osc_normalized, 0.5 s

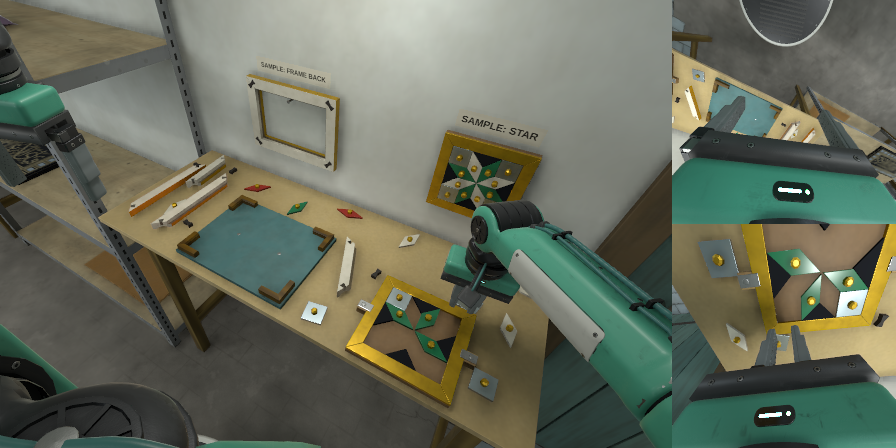R 481 -548 805, 7 -1 -100, 24 97 0, 22. L 356 48 1059, 0 0 -100, 0 100 0, 110. Camera 83 -368 1325, 72 12 -68, 20 -98 4

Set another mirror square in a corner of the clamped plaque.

[0.273, -0.188, -0.106, 0.028, 0.109, 0.066, 0.60, 0.000, 0.000, 0.000, 0.000, 0.000, 0.000, -1.00]
